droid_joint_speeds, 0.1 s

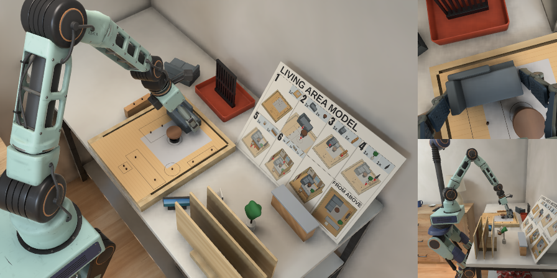R joints -26 31 -12 118 -11 11 33, 541 105 51, 37 -4 -93, -10 -99 0, 117. Torso joints 305. Base. Camera -66 -618 1143, 43 43 -79, 72 -70 1

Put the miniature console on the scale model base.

[0.09, -0.40, 0.12, 0.07, -0.02, 0.31, -0.17, 0.15, 0.000, 0.000, 0.000, 0.00]
